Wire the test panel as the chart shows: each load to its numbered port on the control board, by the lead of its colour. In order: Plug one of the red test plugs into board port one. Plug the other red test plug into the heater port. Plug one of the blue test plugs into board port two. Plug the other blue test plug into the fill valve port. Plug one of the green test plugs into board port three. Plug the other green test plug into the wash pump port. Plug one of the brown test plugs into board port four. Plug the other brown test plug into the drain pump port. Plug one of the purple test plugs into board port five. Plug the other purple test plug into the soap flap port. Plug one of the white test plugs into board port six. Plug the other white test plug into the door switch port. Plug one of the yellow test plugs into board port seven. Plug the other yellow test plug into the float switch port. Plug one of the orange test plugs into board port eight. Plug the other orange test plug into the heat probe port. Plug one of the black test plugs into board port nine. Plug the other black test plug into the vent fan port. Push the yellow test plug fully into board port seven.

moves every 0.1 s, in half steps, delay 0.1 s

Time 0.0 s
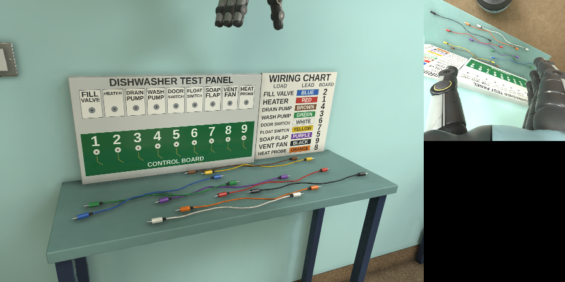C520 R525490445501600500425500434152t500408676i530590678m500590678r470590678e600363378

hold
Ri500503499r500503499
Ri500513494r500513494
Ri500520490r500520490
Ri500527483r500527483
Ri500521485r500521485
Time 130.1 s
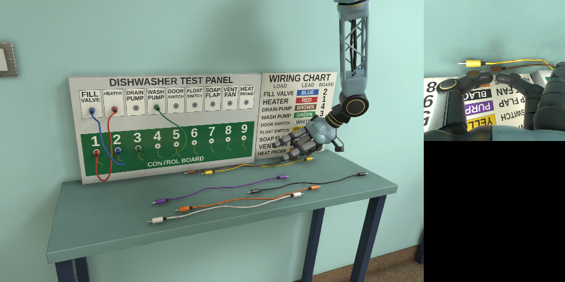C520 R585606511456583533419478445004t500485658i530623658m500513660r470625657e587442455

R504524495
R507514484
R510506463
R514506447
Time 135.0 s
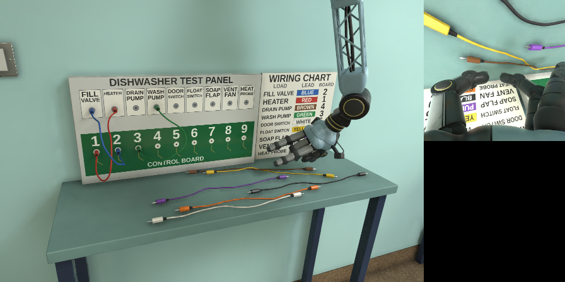C520 R580601488468586540407480470022t500477658i530623658m500521660r470625657e572429443

R517494501489576493500
R518494503487578494500
R517494501486578497500
R517494501487578499500
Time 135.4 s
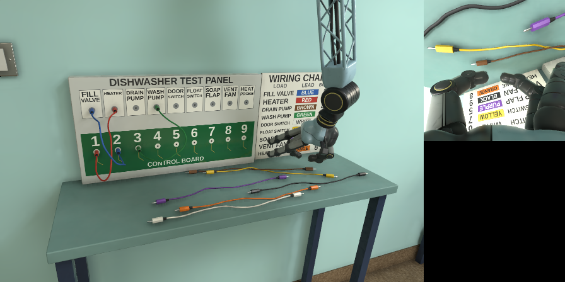C520 R584600489495590543404483524022t500476658i530623658m500522660r470625657e564425436

R518494503486578500500
R515496502487576501500
R517496504488574503500
R515496505489568505500
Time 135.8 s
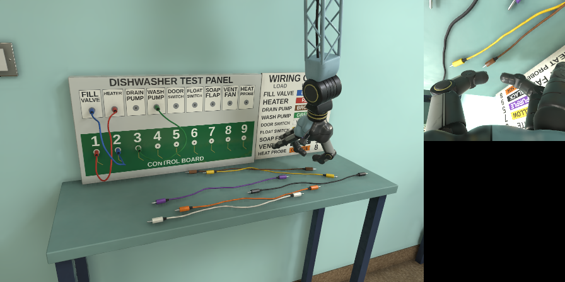C520 R588599489515594531433487573022t500476658i530623658m500522660r470625657e560424433

R510496505492552505500
R509498506495534503500
R505498504498518501500
hold
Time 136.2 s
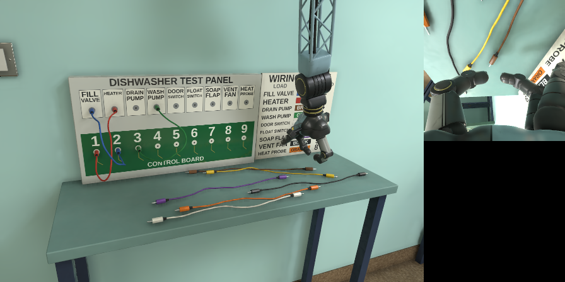C520 R591598490521596520461490592022t500476658i530623658m500522660r470625657e560425433

hold
hold
R497510499501502494500
R494518499501504487500
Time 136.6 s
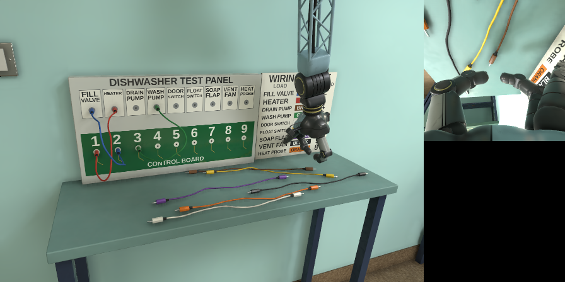C520 R591598490522596520463490592022t500476658i530623658m500522660r470625657e558426432

R487528499503506479500
R485532498506508475500e384588440
R486536497506508475500e392596438
R490534499506506475500e409596442
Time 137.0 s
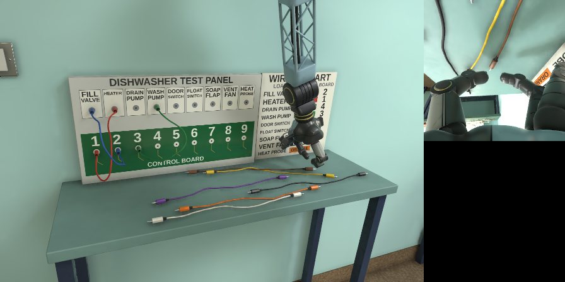C520 R589604489536591520466492594022t500476658i530623658m500522660r470625657e538442422

R490534499504504481500e429588450
R493528500503502489500e462556474
R500522500t500504500m500497500e486530492
R503514501t500506500m500495500e493516497
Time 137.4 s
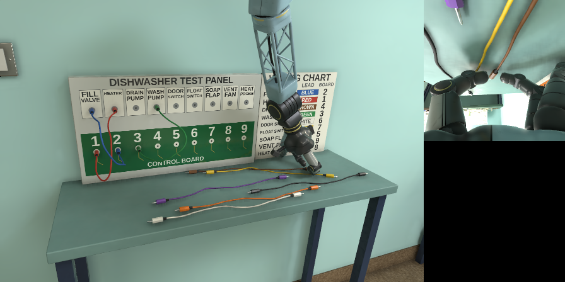C520 R588610489547586521468494595022t500476658i530624658m500522660r470625657e529454416

R500512500e493514497
Rm500495500e498510501
Rt500502501m500495500
Rt500502501m500495500
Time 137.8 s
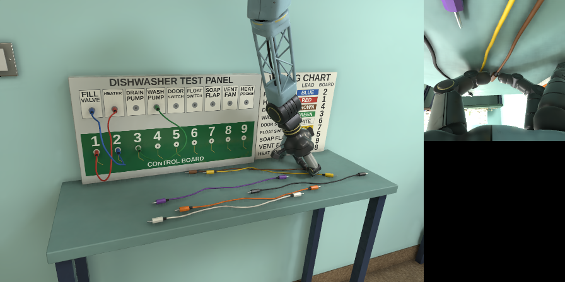C520 R588610489546586521468493595011t500482657i530625657m500516660r470625657e528455416

Rt500499501m500497499
Rt500506497i500497502m500487493r500497503
Rt500513493i500493506m500478486r500493506
Rt500515492i500490508m500476484r500493506
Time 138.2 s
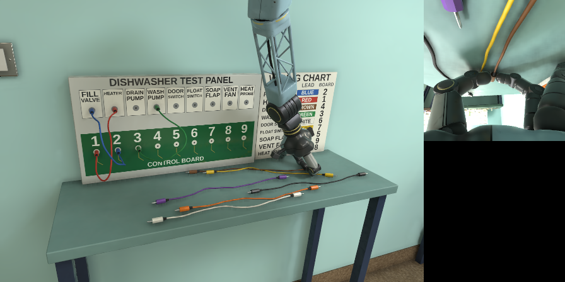C520 R588611489546586522468493595006t500482656i530624658m500512659r470623658e528455416

Rt500516492i500489509r500492506
Ri500488510m500476484r500492506
Rt500517491i500488509m500475484r500492506
Ri500488509m500475483r500492505
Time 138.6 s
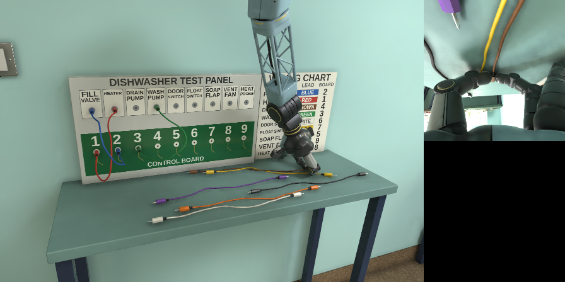C520 R588610490545586523468491594006t500483657i530620661m500512659r470613666e528455416

Ri500490507m500474483r500492505
R503508498i500492506r500494504
R503502498r500493504
R503494498t500517490m500474482r500496502
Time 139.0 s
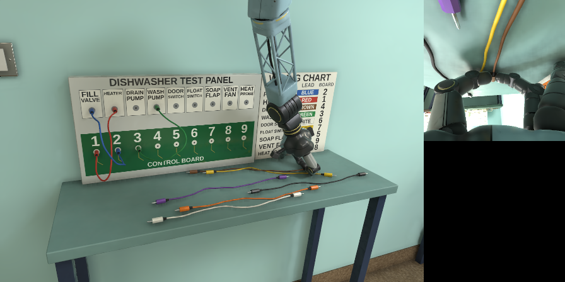C520 R588610490545586523468492595005t500483657i530620661m500512660r470605672e528454416

R503482498
R502466496t500518489i500492506m500473481r500498501
R502450496t500517490i500492505m500474482r500497501
R502448496t500514492i500492505m500479486r500496502
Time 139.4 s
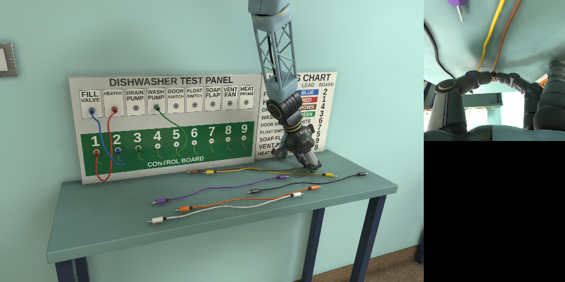C520 R588605489546586522468493595005t500484658i530612667m500512661r470600674e529449414

R501468497t500510494i500492505m500484490r500494502
Rt500509495i500492505m500486492r500495502
Ri500492505
Ri500494503
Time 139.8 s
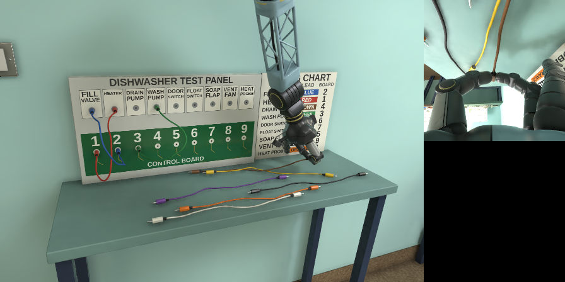C520 R588600489546586521468494595005t500484658i530602673m500512661r470594677e529445413

R502498499i500497501
R508494497
R513490494i500498500r500501499
R526476493i500497501
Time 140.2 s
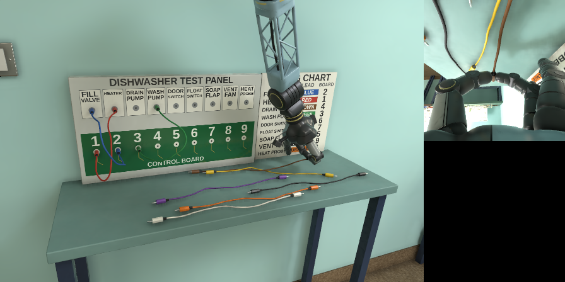C520 R589599488547586521468494595005t500484658i530598675m500512661r470593677e529445413

R540462492
R552442493500498500500
R558428494501494502500
R557412497501492502500m500485491
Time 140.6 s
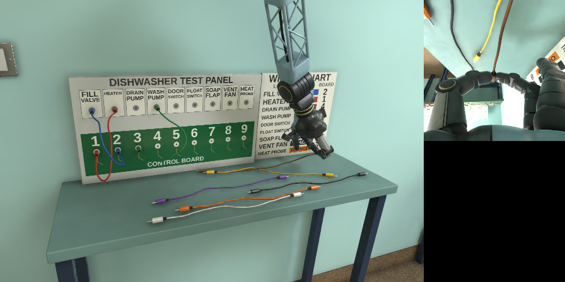C520 R596591487546586522467494594005t500484658i530595676m500512661r470594676e533437414

R553404497501490502500
R547400499499488503500t500511493m500482489
R543398501499486503500t500513492m500480487
R543394501501484502500t500515491m500477485
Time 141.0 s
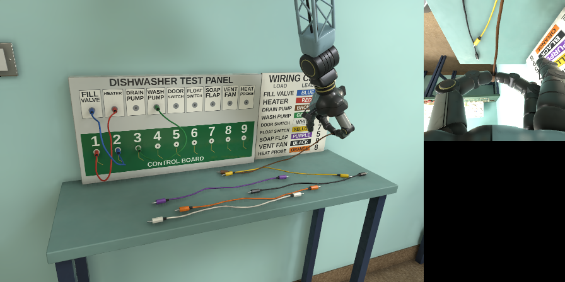C520 R608569486542587526459492591005t500484658i530595676m500512661r470594676e548410411

R540394500501484502500t500516490m500475483
R539398499498486501500t500517489m500473481
R539402502498486501500
R534416502501488502500
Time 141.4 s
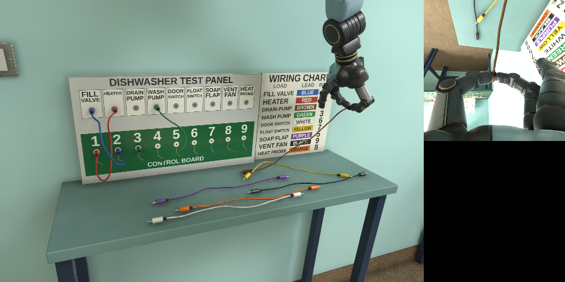C520 R616547487537588531449491585005t500484658i530595676m500512661r470594676e564390403

R528430499501490502500
R519452500500494500500
R513470501500496500500
R506486501i500499500m500474482
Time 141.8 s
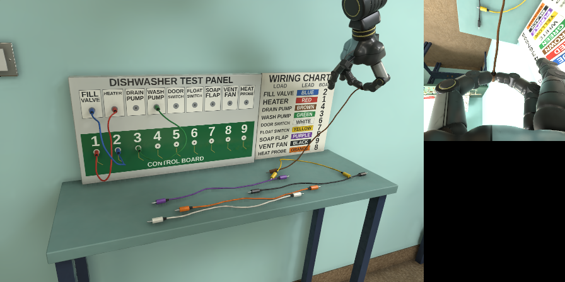C520 R622534487533588534443490582005t500484658i530595676m500512661r470594676e573381397

Rt500513492i500497501m500479487r500497501
Rt500510494i500495502m500484490r500495502
Rt500509495i500498501m500486492r500498501
Ri500501500r500501500
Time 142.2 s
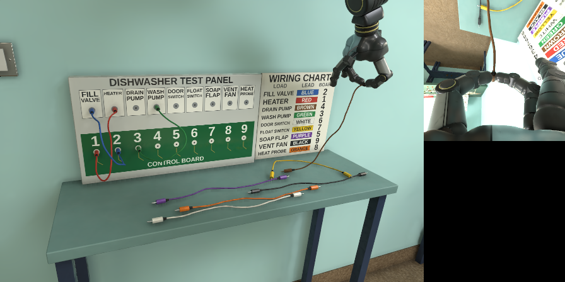C520 R622533487533588534443490581005t500484658i530591677m500512661r470591677e574381397

hold
hold
hold
Ri500501500r500501500
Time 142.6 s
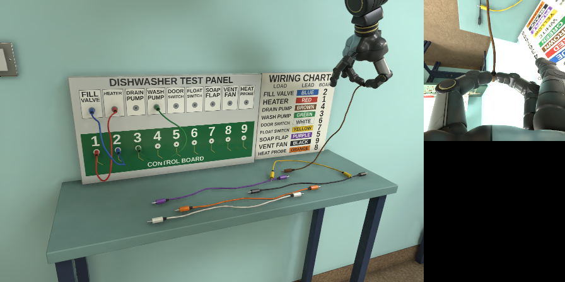C520 R622533487533588534443490581005t500484659i530593677m500512661r470593677e574381397

hold
hold
hold
hold
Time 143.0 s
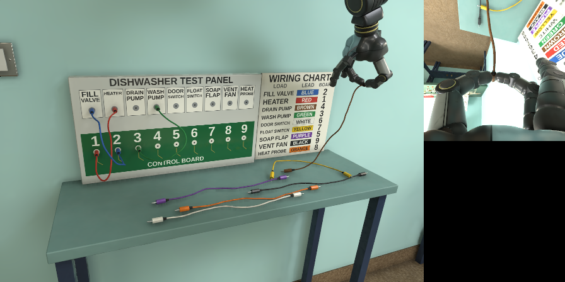C520 R622533487533588534443490581005t500484659i530594677m500512661r470594677e574381397

hold
hold
hold
hold
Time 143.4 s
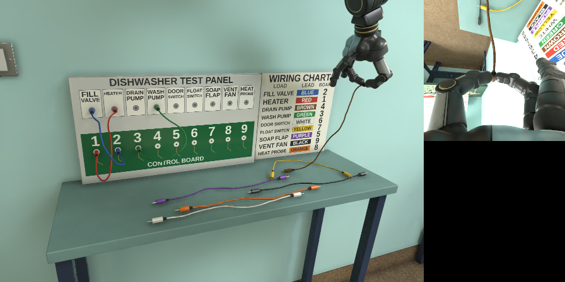C520 R622533487533588534443490581005t500484659i530594677m500512661r470594677e574381397

R494502499500498500500
R485506498500494500500
R468514494500488500500
R452520492501482502500
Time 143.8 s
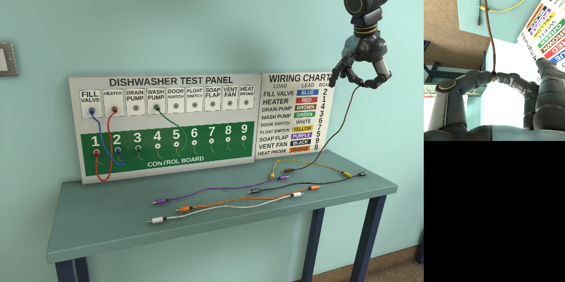C520 R620534487532588535440490580005t500484659i530594677m500512661r470594677e573381397

R431530489502474503500
R413538486502468503500t500510494i500500499m500485491r500501500
R398546484502462503500t500509495m500486492
R388548483502458503500t500510494m500484490
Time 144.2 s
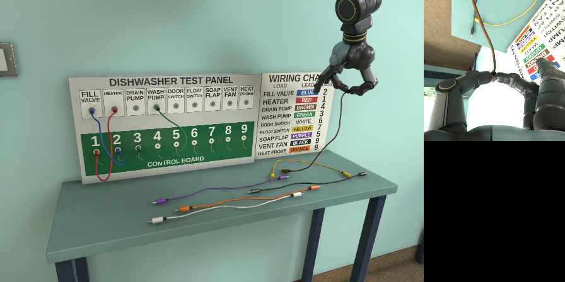C520 R604541484523588542426488566005t500484659i530594677m500512661r470595677e567383396

R385550483500456504500t500512492m500481488
R384552481502456506500t500514491m500479486
R384552481502456506500t500515490m500476484r500500499
R381552480502456506500t500517489m500474482
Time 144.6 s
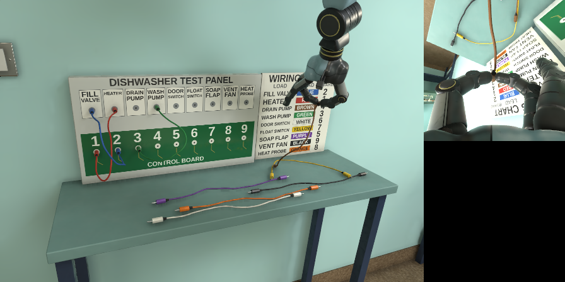C520 R580552481507588547409486540005t500484659i530594676m500512661r470595677e560389396

R381552480499454506500t500518488m500473481
R382552482499454506500
R383552484500454507500
R382552482500456507500
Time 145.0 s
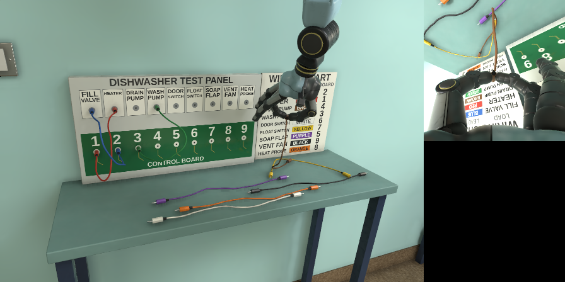C520 R554563476489588546402483509005t500484659i530594676m500512661r470595676e553397400

R382550482499456506500
R383550484499454506500
R383550484497456507500
R382548482497460507500
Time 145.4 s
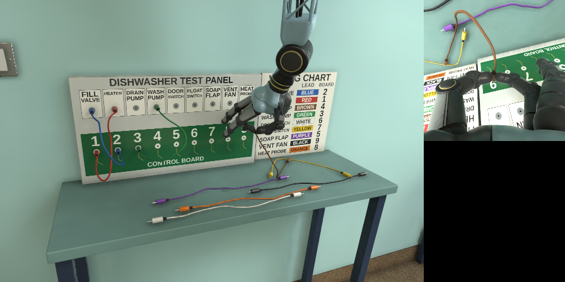C520 R529574472472588539405480477005t500484659i530594676m500512661r470595676e548406405

R381540480499466506500
R382532478498472504500
R378522475498482504500
R378516475499490503500
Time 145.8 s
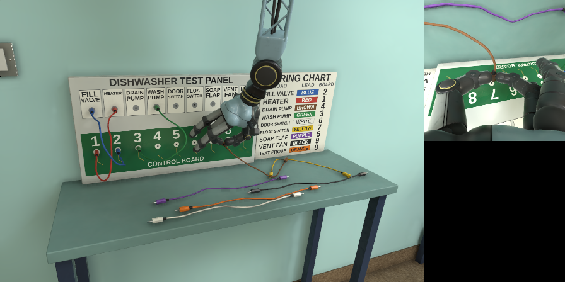C520 R504582467462588530413477457005t500484659i530594676m500512661r470595676e543414408

R378510471
R382506470
R393504477
R409506484
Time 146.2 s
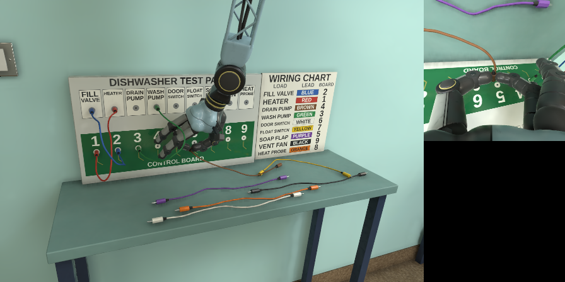C520 R481584462461587529414476455005t500484659i530594676m500512661r470595676e536418403

R427506489t500517489i500500501m500474482r500499501
R448506493t500515490i500499501m500476484
R468504499t500512493i500496502m500481488r500496502
R482502502t500509495m500485492
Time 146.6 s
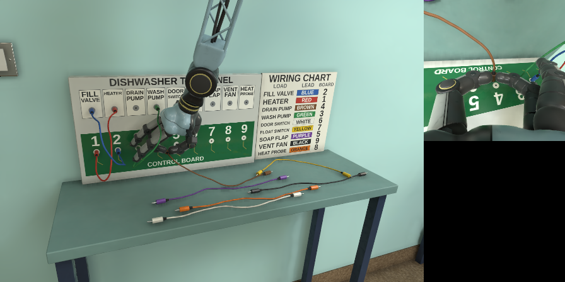C520 R464586459461587529414476455005t500484659i530594677m500512661r470594676e531424400

R494502502i500499500r500499500
Ri500501499
R500498500498498501500
hold
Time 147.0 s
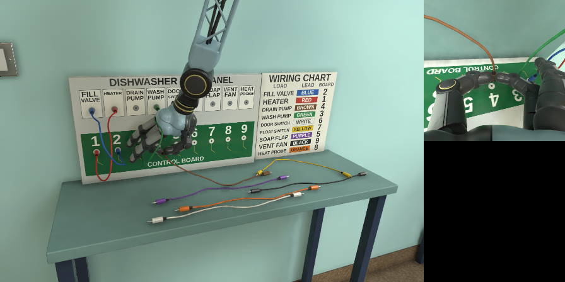C520 R463586459460587529414476454005t500484659i530592677m500512661r470592677e531424401

R501500502500500500500i500502500m500485491r500502500
hold
Ri500501500
hold
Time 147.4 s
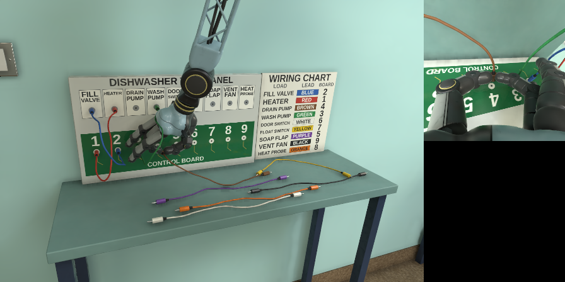C520 R463586459460587528415476454005t500484659i530594677m500512661r470595677e531424401

hold
hold
R500498507499500498500
R498494515
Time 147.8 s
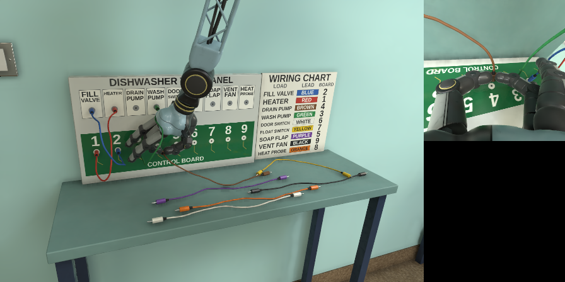C520 R463586459460587528415476454005t500484659i530594677m500512661r470595677e532424402

R498494520499500498500t500511494m500484490r500500499
R497496518t500512493m500481488
R495500515t500514491m500479486
R495502515497500499500t500515490m500476484
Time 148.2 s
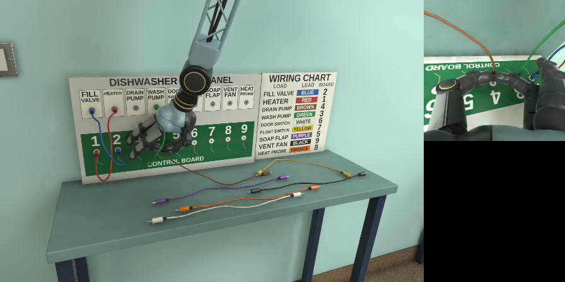C520 R462585463461588528414476454005t500484659i530594677m500512661r470594676e534424405

R495502510t500517489m500474482
R496500509t500518488m500472480
R495500508
R493498507
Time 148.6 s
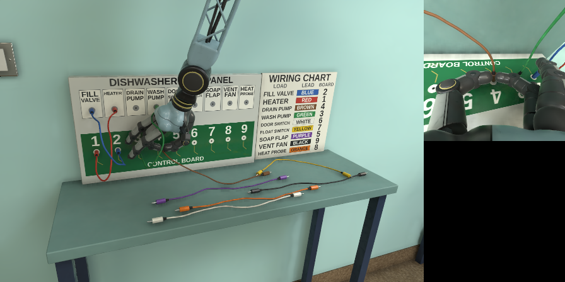C520 R461586465461588528414477454005t500484659i530594677m500512661r470594676e534426407

R491496508t500519488
R489496509
R490496511
R492498510
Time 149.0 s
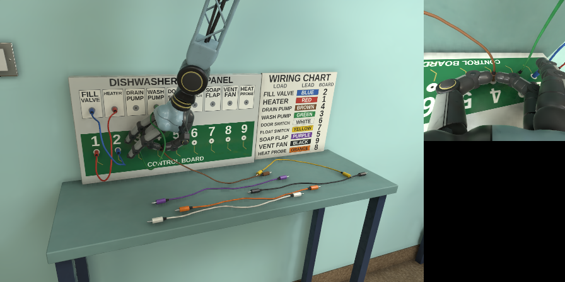C520 R460585465461588529414477454005t500484659i530594677m500511662r470595676e534426407

hold
hold
R494498506i500501499
R495498503t500513491i500509495m500480486r500506497
R496500498498500501500t500504496i500517491m500495494r500514493
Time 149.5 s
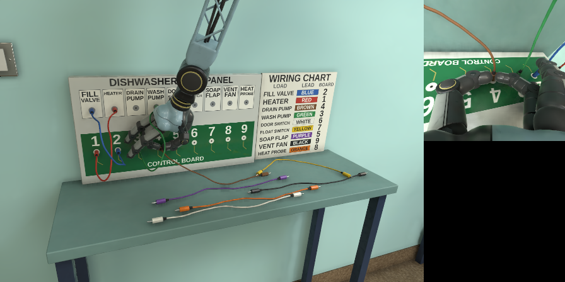C520 R460585465461588529414477454005t500484659i530595676m500511662r470595676e534426407

R497502492499500503500t500498498i500523486m500504498r500522488
R501506483502500503500t500498499i500519487m500506499r500521486
R505512478504500502500t500504498i500514490m500496498r500515488
R503514479504500502500t500511495i500502498m500484492r500504496
